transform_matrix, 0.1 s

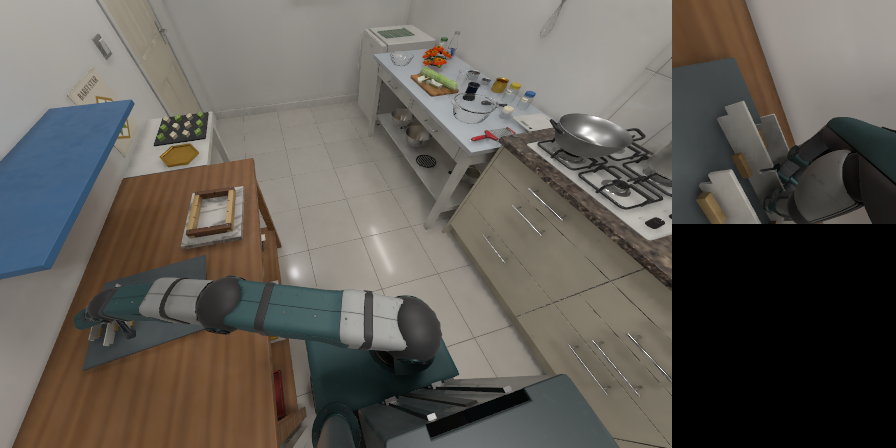R 357 777 31, 44 16 -88, -14 98 11, 0, tips 15 41 125, 24 54 126, 6 55 125. Base. Camera 11 155 753, 56 -15 -81, -25 -97 0
matrix: -0.886 -0.141 0.442 0.357 -0.075 0.984 0.162 0.777 -0.458 0.110 -0.882 0.031; gripper: 0.000; thumb: 0.015 0.041 0.125; index: 0.024 0.054 0.126; middle: 0.006 0.055 0.125
base: 0.000 0.000 0.000

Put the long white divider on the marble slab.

matrix: -0.886 -0.141 0.442 0.357 -0.075 0.984 0.162 0.777 -0.458 0.110 -0.882 0.048; thumb: 0.016 0.051 0.121; index: 0.022 0.048 0.124; middle: 0.006 0.050 0.124
